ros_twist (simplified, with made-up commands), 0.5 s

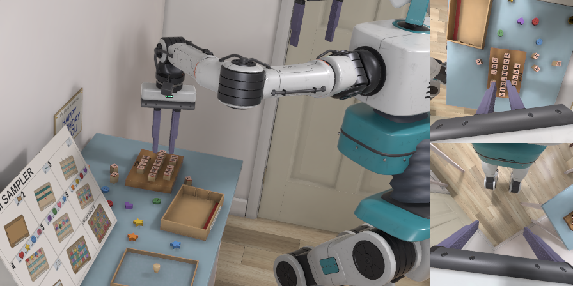R 372 20 295, 0 0 -100, 0 100 0, 128. L 336 516 67, 0 0 -100, 48 88 0, 29. Base. Camera -838 1317 817, 69 -57 -45, -58 -80 12

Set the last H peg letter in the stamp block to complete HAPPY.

right_twist: {linear: {x: 0.000, y: 0.000, z: 0.000}, angular: {x: 0.00, y: 0.00, z: 0.00}}
right_gripper: {position: 0.128}
left_twist: {linear: {x: -0.005, y: 0.223, z: -0.001}, angular: {x: 0.00, y: 0.01, z: 1.55}}
left_gripper: {position: 0.029}
cmd_vel: {linear: {x: 0.000, y: 0.000}, angular: {z: 0.000}}
